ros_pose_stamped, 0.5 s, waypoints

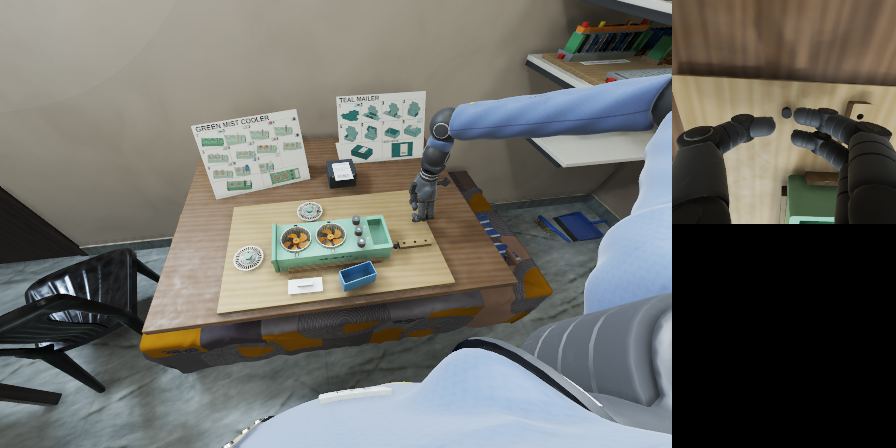R 672 -522 860, 0 0 -100, -98 18 0, 19, tips 0 -22 158, 15 20 160, -15 20 160. Base. Head -18 50. Camera 129 -32 1588, 61 -19 -77, -30 -95 0
pose: {position: {x: 0.6724, y: -0.5220, z: 0.8596}, orientation: {x: 0.639, y: -0.769, z: 0.002, w: 0.001}}
gripper: {position: 0.0189}
thumb: {thumb_x: 0.0000, thumb_y: -0.0217, thumb_z: 0.1584}
index: {index_x: 0.0152, index_y: 0.0199, index_z: 0.1597}
middle: {middle_x: -0.0152, middle_y: 0.0196, middle_z: 0.1596}
base: {forward: 0.0000, left: 0.0000, turn_left: 0.000}
head: {pan: -0.307, tilt: 0.867}

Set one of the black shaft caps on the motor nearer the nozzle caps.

pose: {position: {x: 0.6713, y: -0.5224, z: 0.8199}, orientation: {x: 0.639, y: -0.769, z: 0.002, w: 0.001}}
gripper: {position: 0.0194}
thumb: {thumb_x: 0.0000, thumb_y: -0.0215, thumb_z: 0.1580}
index: {index_x: 0.0152, index_y: 0.0202, index_z: 0.1598}
middle: {middle_x: -0.0152, middle_y: 0.0199, middle_z: 0.1598}
base: {forward: 0.0000, left: 0.0001, turn_left: 0.000}
head: {pan: -0.309, tilt: 0.867}
